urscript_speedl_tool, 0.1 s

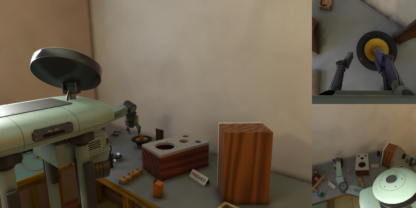R -171 577 1763, 4 86 51, 100 0 -8, 60. Base. Camera 701, -1 21 98, 100 3 0

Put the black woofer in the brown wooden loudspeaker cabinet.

speedl(in_tool([0.000, 0.000, 0.000, 0.00, 0.00, 0.00]), a=5)
rq_move(128)
set_base([0.000, 0.000, 0.00])
